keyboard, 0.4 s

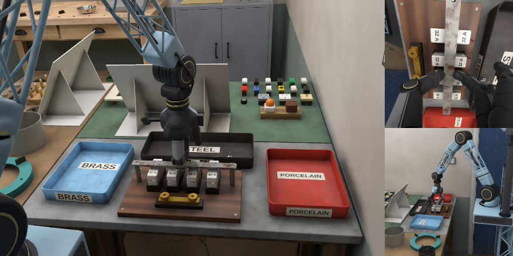R -63 609 869, 0 100 0, 14 0 99, 16, tips 0 -21 175, 30 107 170, 0 19 177, -30 107 170. Camera 686, -3 50 87, 100 6 0

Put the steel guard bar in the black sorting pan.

> r12 x15 index 0 -6 4 ring 0 -6 4
